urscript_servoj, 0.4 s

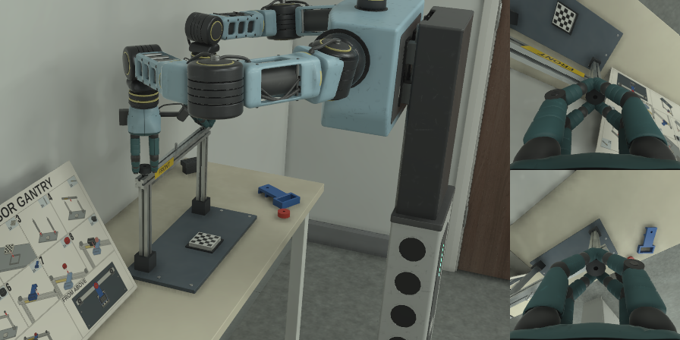R joints 77 20 -80 98 79 -97 -163, 431 -12 252, 0 0 -100, -50 -87 0, 0, tips 20 -1 129, 19 5 130, -19 8 131, -19 -3 131. L joints 100 68 -106 114 -89 83 164, 430 288 250, -1 0 -100, -47 88 0, 0, tips 20 2 130, 19 -6 130, -19 -6 130, -19 6 130. Torso joints 755. Base. Camera -283 1666 924, 30 -87 -40, -94 -34 4
servoj([1.3506, 0.3429, -1.3946, 1.7118, 1.3788, -1.6940, -2.8488]) # right
rq_move(255) # right
set_thumb([0.020, -0.001, 0.129]) # right
set_index([0.019, 0.005, 0.130]) # right
set_middle([-0.019, 0.008, 0.131]) # right
set_ring([-0.019, -0.003, 0.131]) # right
servoj([1.7528, 1.1906, -1.8461, 1.9924, -1.5522, 1.4519, 2.8548]) # left
rq_move(255) # left
set_thumb([0.020, 0.002, 0.130]) # left
set_index([0.019, -0.006, 0.130]) # left
set_middle([-0.019, -0.006, 0.130]) # left
set_ring([-0.019, 0.006, 0.130]) # left
set_torso([0.755])
set_base([0.000, 0.000, 0.0000])

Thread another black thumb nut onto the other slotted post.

servoj([1.3531, 0.3404, -1.3925, 1.7088, 1.3815, -1.6981, -2.8497]) # right
set_thumb([0.019, 0.004, 0.127]) # right
set_index([0.019, -0.005, 0.126]) # right
set_middle([-0.019, -0.005, 0.125]) # right
set_ring([-0.019, 0.009, 0.124]) # right
servoj([1.7535, 1.1907, -1.8455, 1.9919, -1.5505, 1.4532, 2.8541]) # left
set_thumb([0.019, -0.004, 0.127]) # left
set_index([0.019, 0.005, 0.125]) # left
set_middle([-0.019, 0.005, 0.125]) # left
set_ring([-0.019, -0.005, 0.124]) # left
set_base([0.000, 0.000, -0.0001])
